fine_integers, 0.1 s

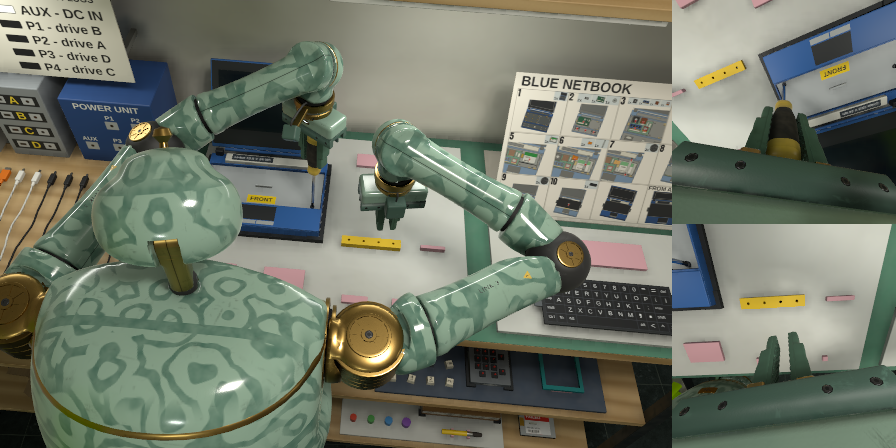R 411 -271 973, 5 1 -100, 17 -99 0, 13. L 517 -126 1020, -1 0 -100, 56 83 0, 29. Base. Camera -251 -205 1842, 60 2 -80, 8 -100 3
41121,-27142,97281,-31263,-2644,-854,1276,51684,-12646,102027,-9219,-29961,-16,2881,0,0,0

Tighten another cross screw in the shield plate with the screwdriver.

41135,-27155,97264,-31259,-2645,-851,1276,51582,-12821,101870,-16106,-27085,-46,31,4,0,-2
